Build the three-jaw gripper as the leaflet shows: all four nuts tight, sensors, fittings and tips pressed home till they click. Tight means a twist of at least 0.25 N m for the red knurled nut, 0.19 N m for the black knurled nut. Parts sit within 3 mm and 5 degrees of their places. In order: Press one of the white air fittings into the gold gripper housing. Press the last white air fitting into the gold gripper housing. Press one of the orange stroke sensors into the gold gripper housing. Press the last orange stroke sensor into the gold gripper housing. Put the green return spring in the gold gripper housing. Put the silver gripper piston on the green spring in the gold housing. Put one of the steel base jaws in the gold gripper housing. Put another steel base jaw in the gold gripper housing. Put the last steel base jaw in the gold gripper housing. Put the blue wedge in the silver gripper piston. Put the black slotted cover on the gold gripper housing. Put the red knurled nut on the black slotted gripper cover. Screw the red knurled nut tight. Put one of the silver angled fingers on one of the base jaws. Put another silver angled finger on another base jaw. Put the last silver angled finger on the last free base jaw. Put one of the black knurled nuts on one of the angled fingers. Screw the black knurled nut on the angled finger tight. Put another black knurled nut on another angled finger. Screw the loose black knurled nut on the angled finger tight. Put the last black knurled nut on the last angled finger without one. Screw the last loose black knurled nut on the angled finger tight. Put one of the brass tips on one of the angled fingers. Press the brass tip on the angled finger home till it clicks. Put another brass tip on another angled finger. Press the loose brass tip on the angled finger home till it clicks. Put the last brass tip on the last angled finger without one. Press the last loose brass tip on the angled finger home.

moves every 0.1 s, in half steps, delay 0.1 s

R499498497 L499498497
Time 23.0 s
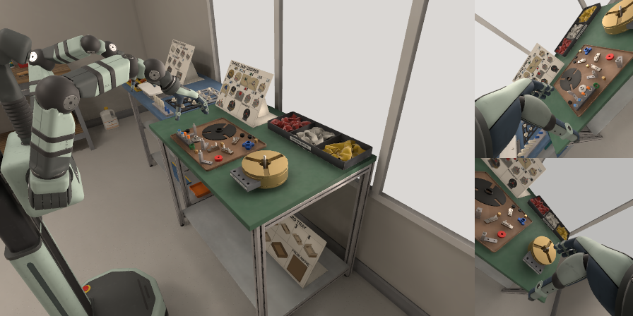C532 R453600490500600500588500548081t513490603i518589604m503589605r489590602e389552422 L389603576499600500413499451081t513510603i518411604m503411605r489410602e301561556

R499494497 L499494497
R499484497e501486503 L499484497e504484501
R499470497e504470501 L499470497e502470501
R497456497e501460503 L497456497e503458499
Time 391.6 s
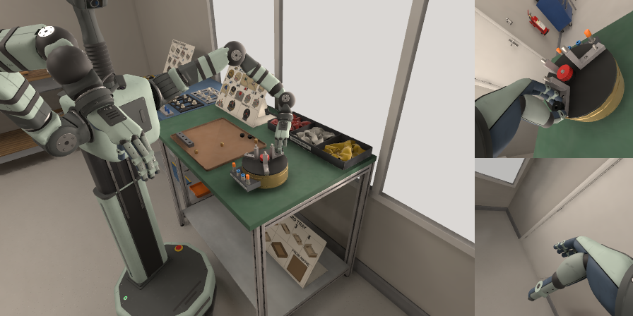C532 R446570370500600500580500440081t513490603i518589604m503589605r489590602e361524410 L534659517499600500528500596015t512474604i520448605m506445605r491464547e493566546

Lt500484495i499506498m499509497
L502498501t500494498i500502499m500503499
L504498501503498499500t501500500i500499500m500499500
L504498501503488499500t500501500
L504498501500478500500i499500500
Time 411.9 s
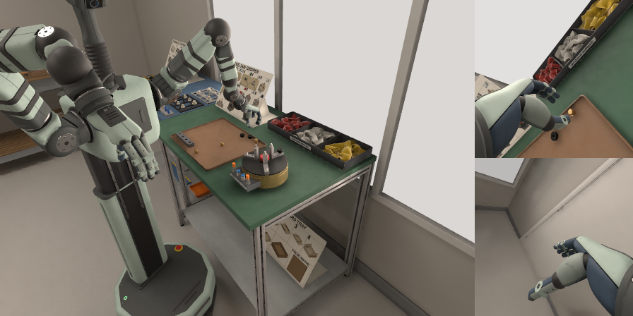C532 R446570369500600500580500440081t513490603i518589604m503589605r489590602e361524410 L508653568500600501422501437036t513485604i520436605m505436605r491466555e482543522

L473524550500430500500
L473524550500430500500
L473524550500430500500
L473524550500432500500
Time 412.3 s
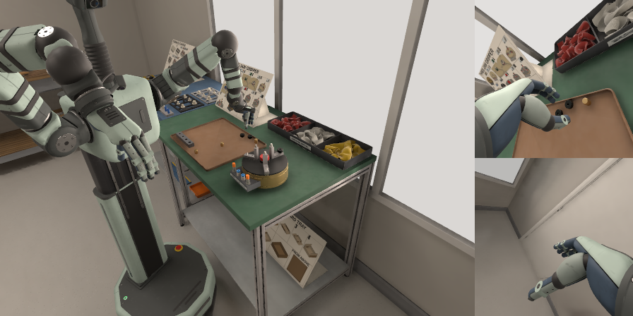C532 R446570369500600500580500440081t513490603i518589604m503589605r489590602e361524410 L503658579500600501464501407036t513485604i520436605m505436605r491466555e487552518

L473522548500434500500
L474522546500436500500
L478524541500444500500
L481526532501454498500
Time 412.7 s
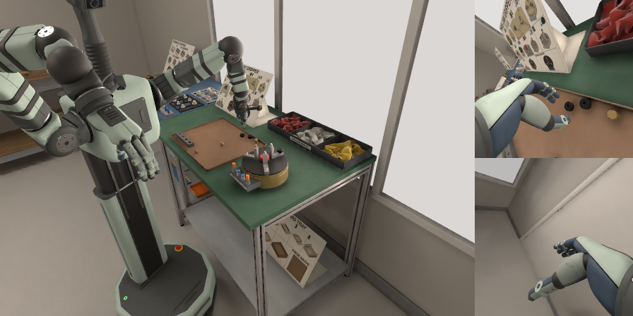C532 R446570370500600500580500440081t513490603i518589604m503589605r489590602e361524410 L497664589500600501514501401036t513485604i520436605m505436605r491466555e491558524

L487532521501470498500
L492538512500482500500
L496532505
L497522501500498500500
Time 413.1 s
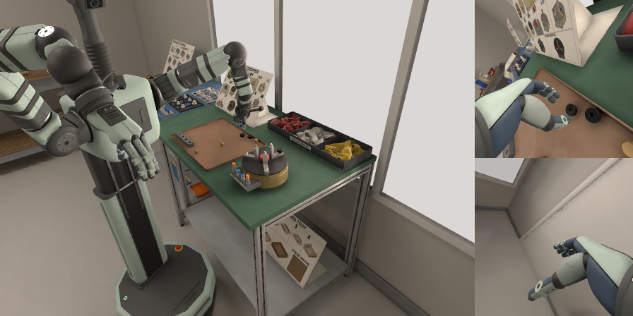C532 R446570370500600500580500440081t513490603i518589604m503589605r489590602e361524410 L494671595500600501538501408036t513485604i520436605m505436605r491466555e494564532

hold
hold
L498498499
hold
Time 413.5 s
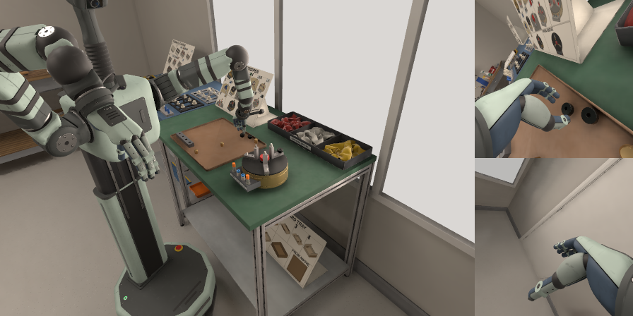C532 R446570370500600500580500440081t513490603i518589604m503589605r489590602e361524410 L494674595500600501539501408036t513485604i520436605m505436605r491466555e495567533

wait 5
L497504501
L499512502
L499520502
L497522501
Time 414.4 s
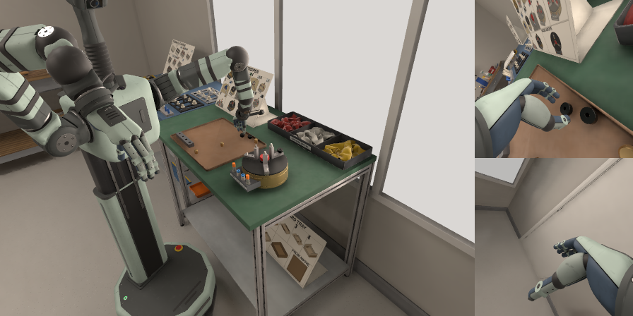C532 R446570370500600500580500440081t513490603i518589604m503589605r489590602e361524410 L495675595500600501539501408036t513485604i520436605m505436605r491466555e495568533

L496520501
L497516501
hold
hold
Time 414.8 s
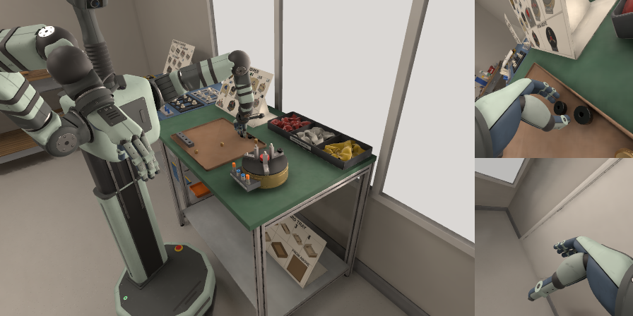C532 R446570370500600500580500440081t513490603i518589604m503589605r489590602e361524410 L495680595500600501539501408036t513485604i520436605m505436605r491466555e496572534

hold
Lt500496500i500503500m500503500
Lt500495500i500505500m500505500
Lt500495500m500505500
Lt500496500i500505500m500505500
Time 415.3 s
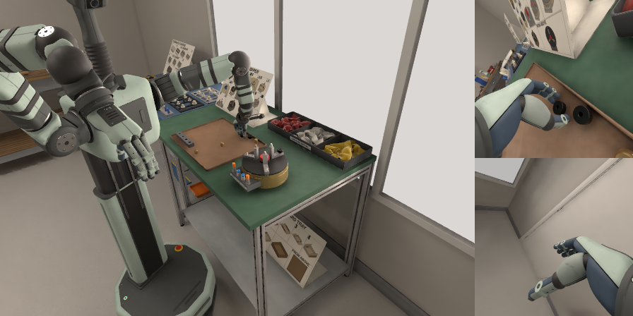C532 R446570370500600500580500440081t513490603i518589604m503589605r489590602e361524410 L495680595500600501539501408031t513482604i520439605m505439605r491466555e497573534

Lt500496500i500505500m500505500
Lt500496500i500505500m500505500
Lt500496500i500505500m500505500
Lt500501500i500505500m500503500
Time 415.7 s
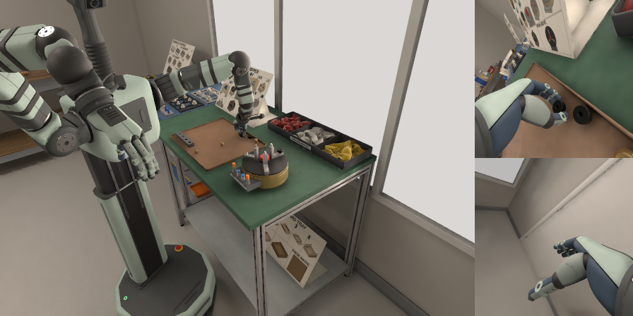C532 R446570370500600500580500440081t513490603i518589604m503589605r489590602e361524410 L495680595500600501539501408021t513478605i520444605m505444605r491466555e497573534

Lt500497499i499501499m500502499
Lt500491498i499502499m500503498r500500498
Lt501485496i499503499m500504498
Li499505499r500500497
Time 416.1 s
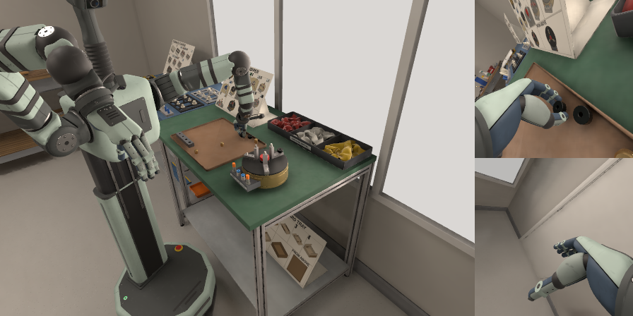C532 R446570370500600500580500440081t513490603i518589604m503589605r489590602e361524410 L495680595500600501539501408020t513478604i520446605m505446605r491466555e496573534

Li499507498m500506498
Lr500500498
L498496499m499507498r500500498
L498492499r500500498
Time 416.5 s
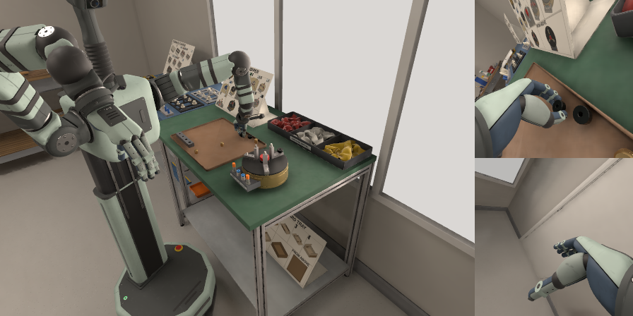C532 R446570370500600500580500440081t513490603i518589604m503589605r489590602e361524410 L495680595500600501539501408018t513476604i520446605m506446605r491466552e497573534

L496486499
L496482499r500500498
L498476499
L499468497
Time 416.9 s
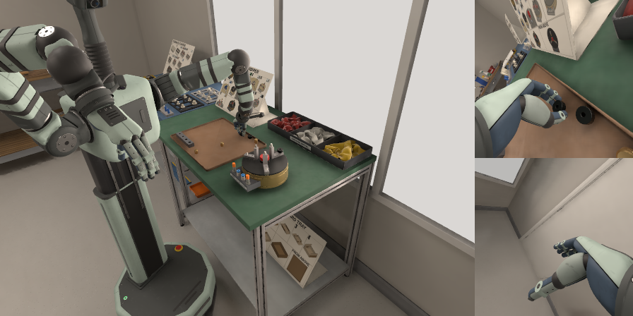C532 R446570370500600500580500440081t513490603i518589604m503589605r489590602e361524410 L494678595500600501539501408017t513476604i520446605m505446605r492466550e496570534

L499458491500504500500r500499498
L502452475500510500500
L507452454500520500500
L511452434500528500500
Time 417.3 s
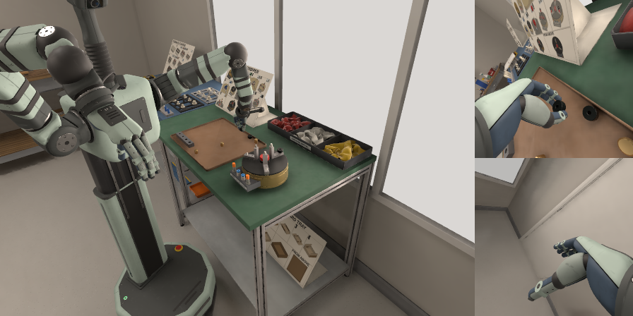C532 R446570370500600500580500440081t513490603i518589604m503589605r489590602e361524410 L495670592500600500536500407017t513476604i520446605m505446605r491465548e494563530

L515450417500536500500r500499499
L516448408500540500500
L517448405500540500500e448454415
L517448405500540500500e441456419
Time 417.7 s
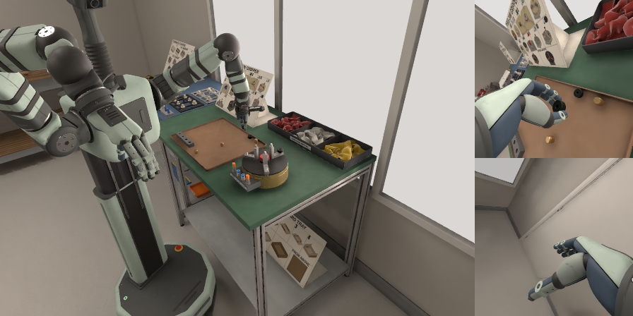C532 R446570369500600500580500440081t513490603i518589604m503589605r489590602e361524410 L499659575500600500511500401017t513476604i520446605m505446605r491464547e486552515

L517450405500542500500e433458429
L517452405500542500500e428460438
L517452406497540501500e425464446
L519454405497542501500e423468453
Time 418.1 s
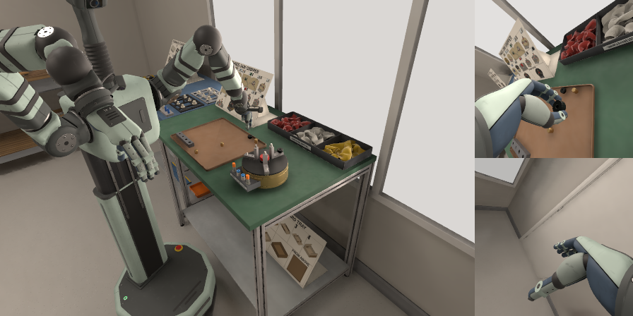C532 R446570369500600500580500440081t513490603i518589604m503589605r489590602e361524410 L504648554501600501479501402017t513476604i520446605m505447605r491464547e472542498

L517456405500542500500e429466474
L520458403500542500500e440460503
L520460403498542499500e453462516
L520472401498544499500e468474515
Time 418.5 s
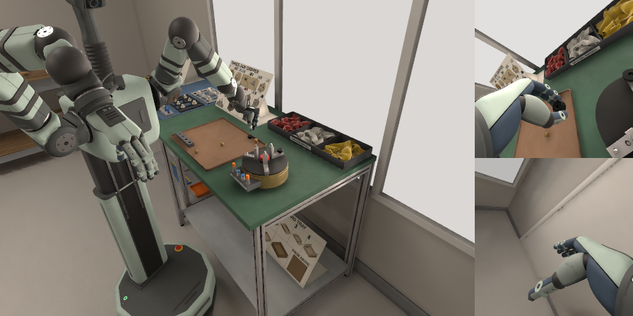C532 R446570369500600500580500440081t513490603i518589604m503589605r489590602e361524410 L508639532500600500450500414017t513476604i520446605m505447605r491464547e456534493

L520488401500544500500e484492503
L521502399500544500500e500502500
L522506396500544500500e506506496
L521508399497542501500t500488497e516510497
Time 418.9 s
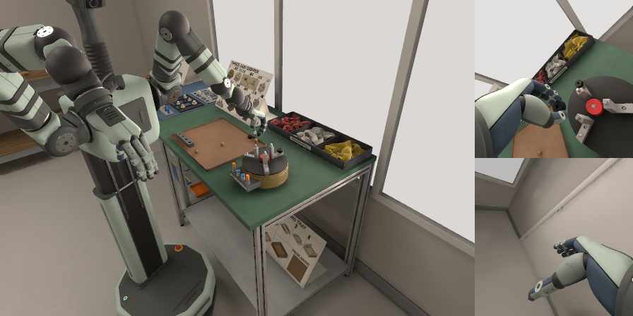C532 R446570369500600500580500440081t513490603i518589604m503589605r489590602e361524410 L513635510500600500424500435017t513476604i520446605m505447605r491464547e451531494

L520512403498542499500e518514491
L515528425498536499500
L507554454500522500500
L503566478500510500500
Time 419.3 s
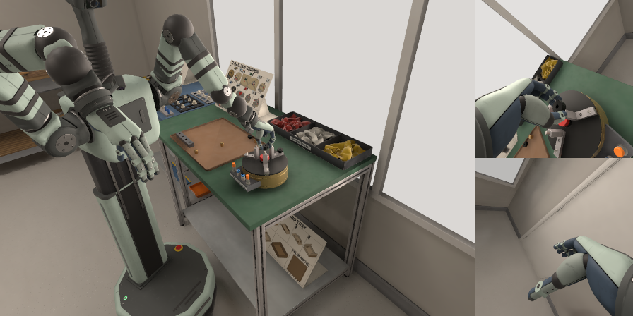C532 R446570369500600500580500440081t513490603i518589604m503589605r489590602e361524410 L518639489500600500408500461017t512476604i520446605m505447605r491464547e454534492

L500562494
L499548502
L499530504
L499514504
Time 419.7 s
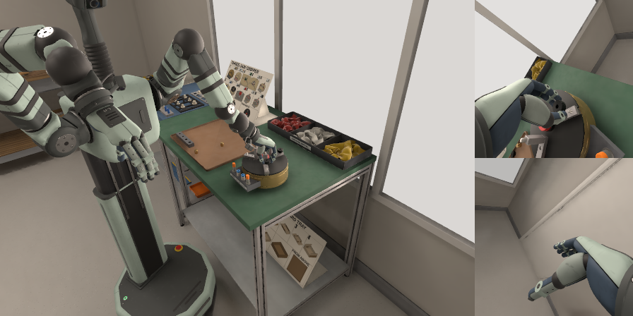C532 R446570369500600500580500440081t513490603i518589604m503589605r489590602e361524410 L519652486500600501406500465017t512476604i520446605m505447605r491464547e461543486

hold
hold
hold
hold
hold
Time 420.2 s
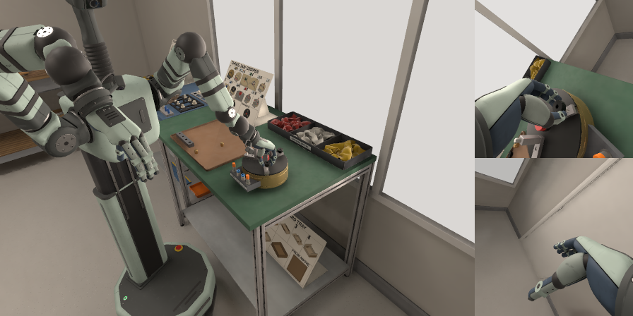C532 R446570369500600500580500440081t513490603i518589604m503589605r489590602e361524410 L519654486500600500406500465017t512476604i520446605m505447605r491464547e462545485

hold
L499498504
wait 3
L497502501
L496506501
L496510501
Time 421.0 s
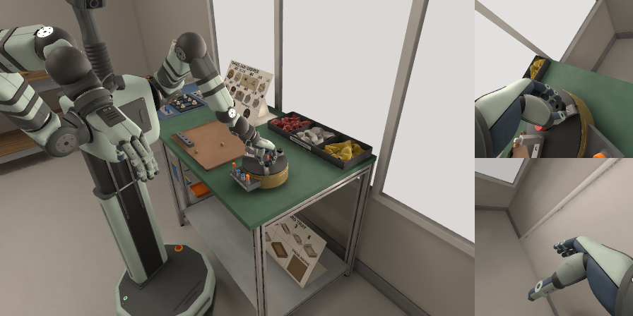C532 R446570369500600500580500440081t513490603i518589604m503589605r489590602e361524410 L518655486500600500406500465017t512476604i520446605m505447605r491464547e462545485

L497510503
L499510504
L499510502
L499508502
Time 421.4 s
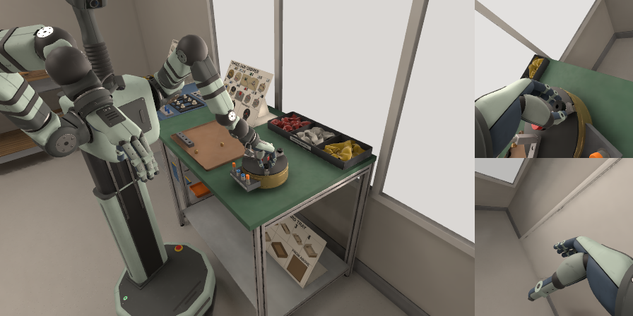C532 R446570369500600500580500440081t513490603i518589604m503589605r489590602e361524410 L518657486500600500406500465017t512476604i520446605m505447605r491464547e463547484

hold
hold
L499502502
L499502502
L499500502498504499500t502484495i499509498m500507497
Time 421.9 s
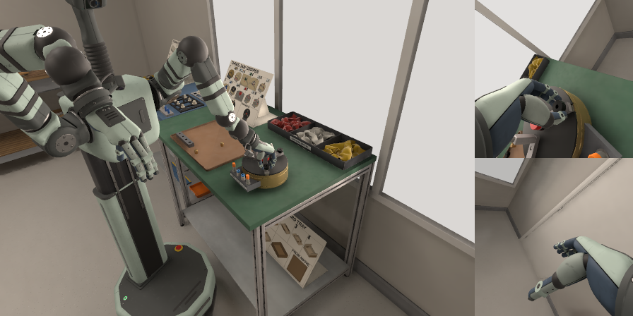C532 R446570369500600500580500440081t513490603i518589604m503589605r489590602e361524410 L518658486500600500406500465017t512476604i520446605m504447605r491464547e464547484

L497498501498516499500t503476491i498512496m500511495
L497496501500534500500i498513496
L499496502500556500500t503476491i498514495m500512495
L499496502498572499500e528486541
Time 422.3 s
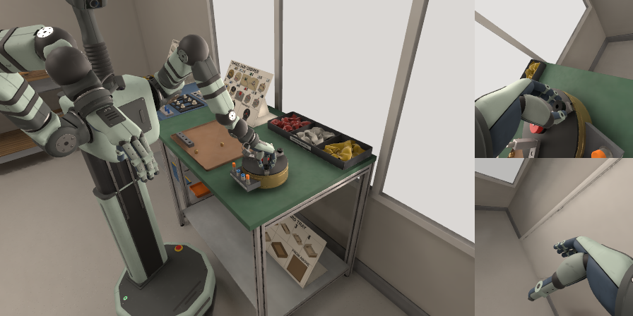C532 R446570369500600500580500440081t513490603i518589604m503589605r489590602e361524410 L518658486500600500403500478016t512476604i519446605m504447605r491464547e464546485

L499498502498580499500
L499498502500580500500t502478493i499512496m500510496
L497498501500584500500t502480493m500509496
L497498501500586500500i499511496m500508496
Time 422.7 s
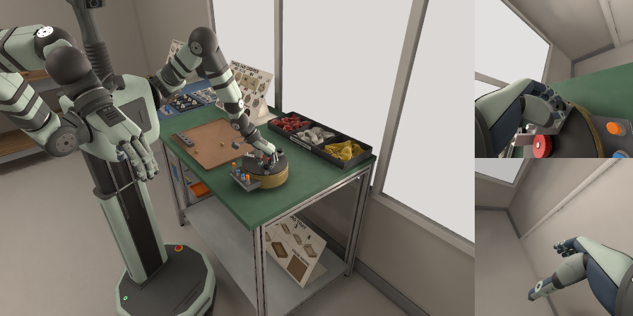C532 R446570369500600500580500440081t513490603i518589604m503589605r489590602e361524410 L518658487500600500406500533016t513476604i520447605m505448605r491464547e473543498

L497498501500588500500t501483495i498510497m500507497
L497498501498596499500t501484495i498509497e540528556
L498498499498606499500
L498498499501610498500m501506497
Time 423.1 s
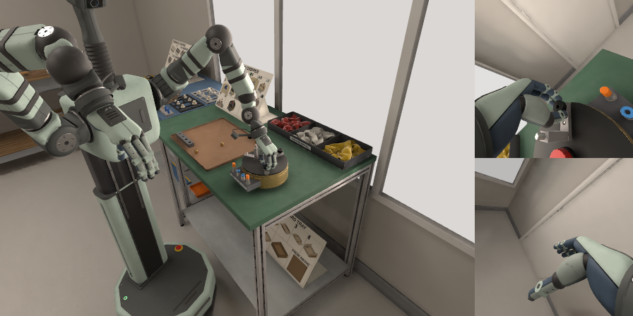C532 R446570370500600500580500440081t513490603i518589604m503589605r489590602e361524410 L518658487500600500447500585016t513476605i520447605m504448605r491464547e483547514

L497498501501614498500
L497498501500612500500
L496498501500610500500
L496498501502590501500t500482494i498511497m499508497
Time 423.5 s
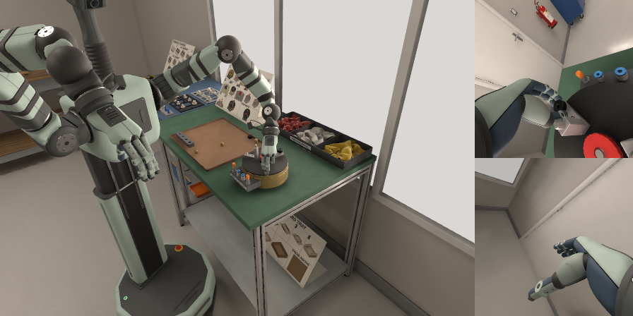C532 R446570369500600500580500440081t513490603i518589604m503589605r489590602e361524410 L518658487501600499527500596017t513476604i520446605m506447605r491464547e490557517

L497498501502564501500
L497498501501536498500i498511496
Lt501482494
hold
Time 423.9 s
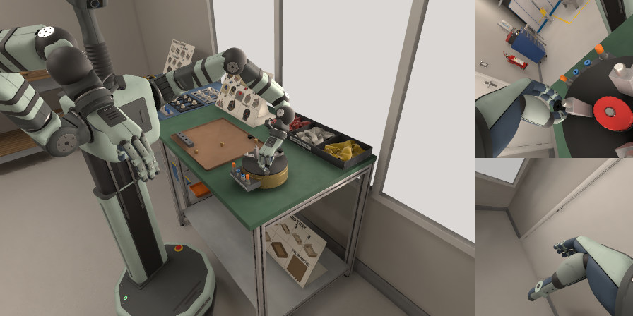C532 R446570369500600500580500440081t513490603i518589604m503589605r489590602e361524411 L518658487501600499570500571016t513476604i520446606m505448605r491464547e493565515

hold
L498498499t501485496i498509498m500506498
L498498499502496501500t500494499i499503499m500502499
L498498499502488501500t500501500i500499500m500499500
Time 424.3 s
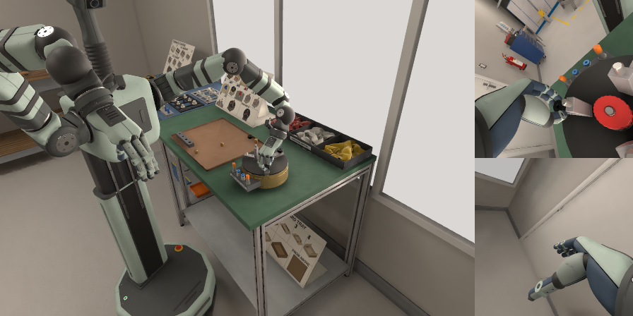C532 R446570369500600500580500440081t513490603i518589604m503589605r489590602e361524410 L518658487501600500570500571016t513476604i520446605m505448605r491464547e493565515

L497498501500476500500
L497498501498456499500t500501500i500499500
L497498501500436500500i500499500m500499500
L496498501500414500500t500502500i500497500m500497500
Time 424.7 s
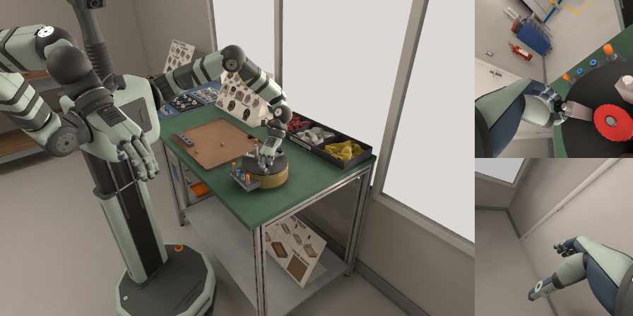C532 R446570369500600500580500440081t513490603i518589604m503589605r489590602e361524411 L518658487500600500555500584020t512478605i520445605m505446605r491464547e492562516

L496498501500398500500t501504500i500496500m500495500
L497498501500392500500t501504499m500496500
L498498499500390500500t501502500m500497500r500501502
L498498499500390500500r500502505
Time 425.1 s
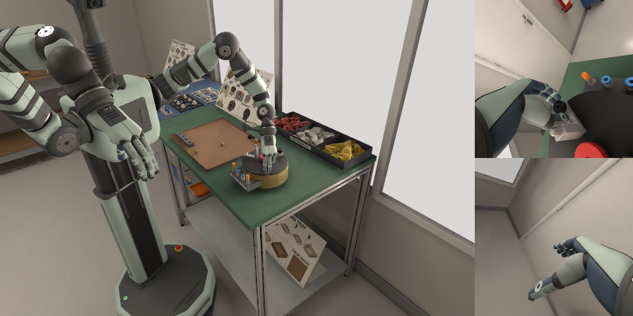C532 R446570370500600500580500440081t513490603i518589604m503589605r489590602e361524410 L518658487500600500475500597028t513482604i520441605m505441605r491464547e485549516

L500498500500394500500t500499500r500502507
L500498500501402498500e461476441
L498498499501410498500r500500504e468484456
L498498499500410500500e481494468
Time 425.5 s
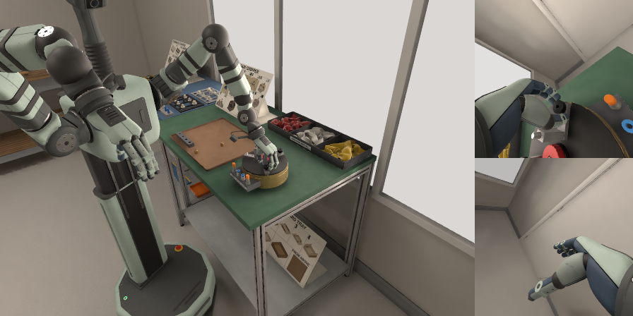C532 R446570369500600500580500440081t513490603i518589604m503589605r489590602e361524410 L518658487500600500419500559029t513482604i520440605m505441605r492466553e478544508

L500496500500410500500e480508451
L502496501501410498500r500500501
L501500498501418498500
L499500497500432500500
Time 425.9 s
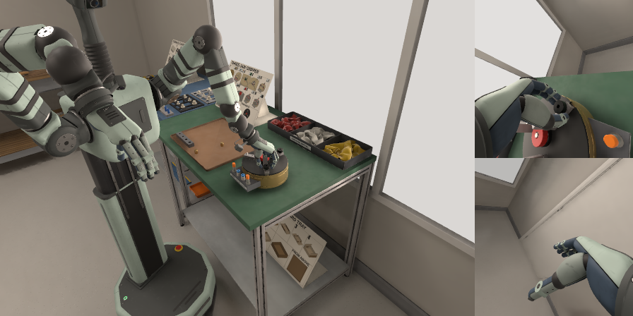C532 R446570370500600500580500440081t513490603i518589604m503589605r489590602e361524410 L518657487501600500401501489028t513481604i520440605m505441605r492466555e472545495

L498500499500460500500
hold
hold
hold
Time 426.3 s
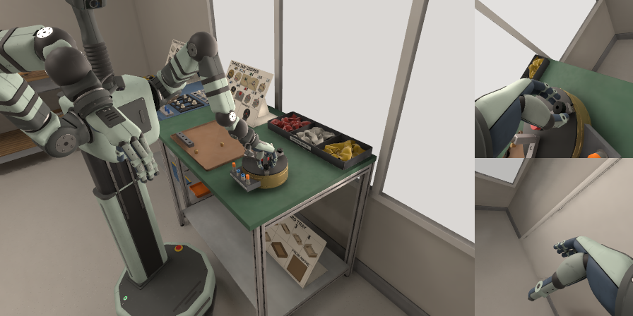C532 R446570369500600500580500440081t513490603i518589604m503589605r489590602e361524410 L518657486501600500407501464028t513481604i520440606m505441605r492466555e471546492

hold
hold
L498500499
hold
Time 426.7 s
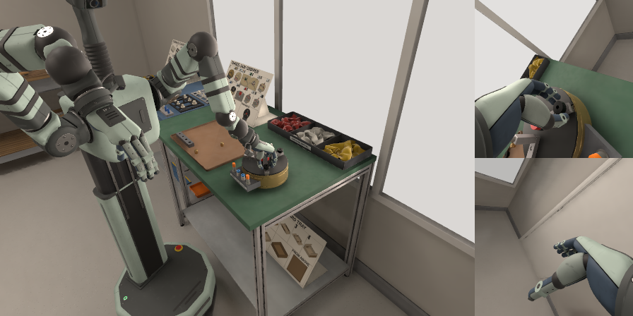C532 R446570369500600500580500440081t513490603i518589604m503589605r489590602e361524410 L518657486501600500406501465028t513481604i520440605m505441605r492466555e471546492

hold
hold
L499500504500504500500t500497500i500504500m500504500
L498500506499510502500t500495500i500506500m500505500
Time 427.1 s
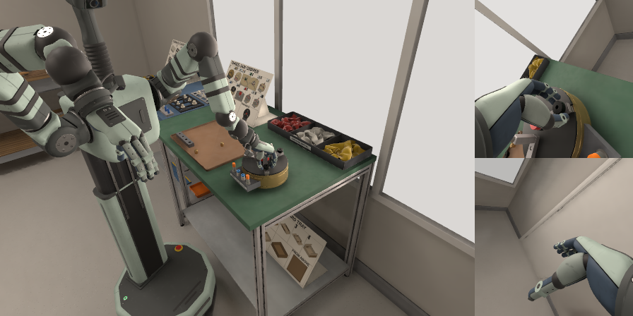C532 R446570369500600500580500440081t513490603i518589604m503589605r489590602e361524410 L518657486501600500406501465028t513481604i520440605m505441605r492466555e470546491

L498498506499516502500m500505500
L499498504500526500500t500496500i500505500m500505500
L499498504500542500500t499500500i500501500m500501500
L499498502500558500500t500490497i499505498m500505497r500500499
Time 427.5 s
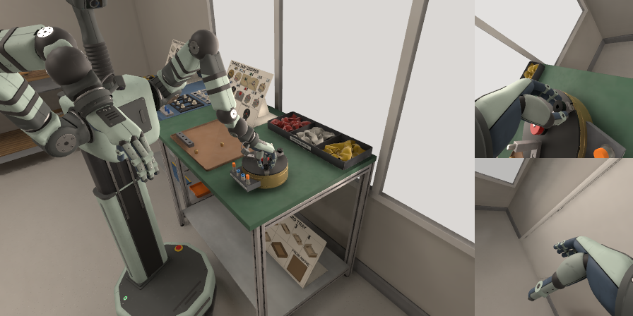C532 R446570369500600500580500440081t513490603i518589604m503589605r489590602e361524410 L518657487500600500401500486020t513478605i520446606m505445606r492466555e472545496

L499500502500570500500t501481494i498510497m500508496r500500497e526490555
L497500501498578499500t502479493i498511496m500509496
L499498502498582499500t501484495i499509497m500507498
L499498502500586500500t501484495i499510497r500500498
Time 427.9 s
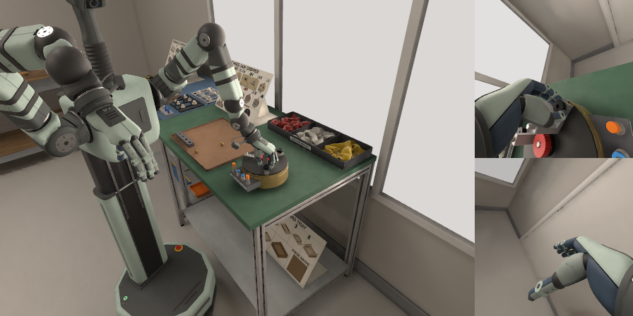C532 R446570369500600500580500440081t513490603i518589604m503589605r489590602e361524410 L518658487500600500409500541017t513476604i520446605m505447605r492466553e479543512

L497498501500586500500t501481494i498512497m500508497r500500498
L497498501500596500500t501478492i498513496m499510496r500500498
L497500501498606499500t501477491i497514495m499511495r500500498
L497500501498610499500t501478492m499510496r500500498
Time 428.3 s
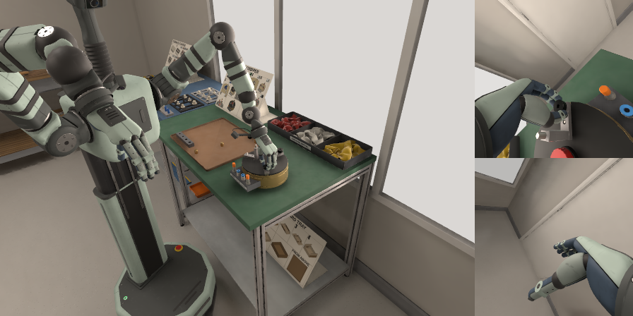C532 R446570370500600500580500440081t513490603i518589604m503589605r489590602e361524410 L518658487499600501448499586016t513475604i520446606m505447605r492466551e484546525

L497498501501614498500t501479492i498513495m500509496r500499498
L498498499501612498500m500508496r500499498
L498500499500612500500t501480493i499512496
L497500501500596500500t501481493m500507497r500499499
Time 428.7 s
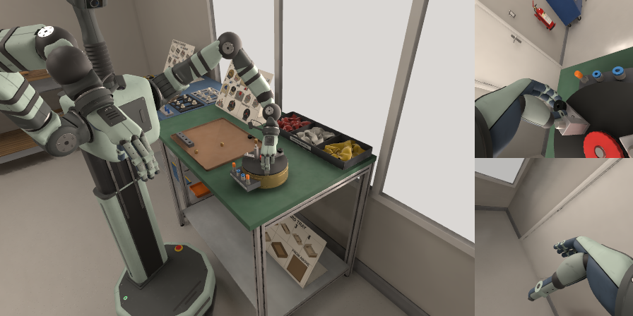C532 R446570369500600500580500440081t513490603i518589604m503589605r489590602e361524410 L518658487500600500539500592016t513475604i520446605m504448605r492465548e491557525

L496498501502576501500r500499499
L496498501502546501500t501482494
L497498501500518500500t500486496i498510497m501505498r500499499
Lt500488496i498508497m501504498
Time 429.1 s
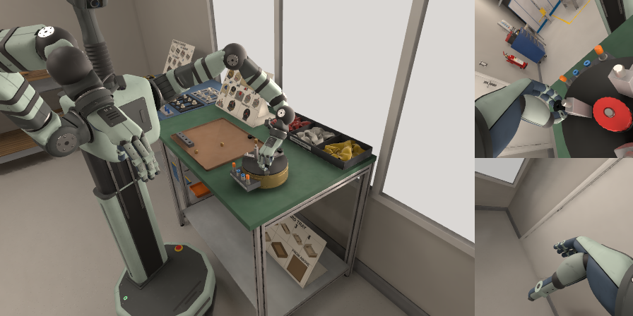C532 R446570369500600500580500440081t513490603i518589604m503589605r489590602e361524410 L518658487500600500570500572016t513475604i520446605m504447605r492464547e493563521

hold
Lm500505498
Lt501485496i499510497m500506498
Lt501484495m500507498
L496498501
hold
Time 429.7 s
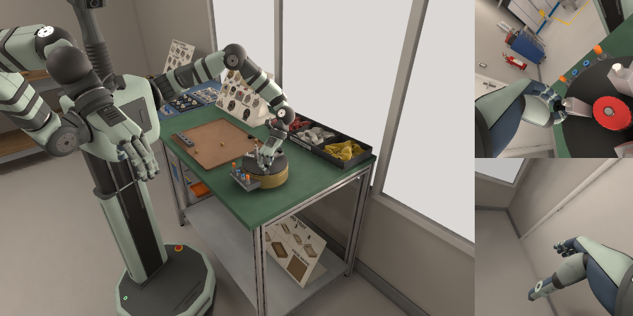C532 R446570369500600500580500440081t513490603i518589604m503589605r489590602e361524410 L518658487500600500570500572017t513476604i520446605m505447605r491464547e493563521

hold
Lt501485495
L496496501500496500500t500493498i499504499m500503499
L497496501500488500500t500501500i500499500m500499500
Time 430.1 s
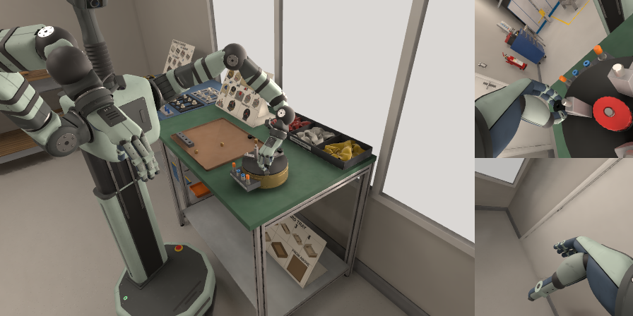C532 R446570369500600500580500440081t513490603i518589604m503589605r489590602e361524410 L518658487500600500570500572017t513476604i520446605m505447605r491464547e493563521

L497498501500476500500
L497498501500456500500i500499500m500499500
L497498501500436500500t501500500i500499500m500499500
L496498501500414500500t501501500i500498500m500498500
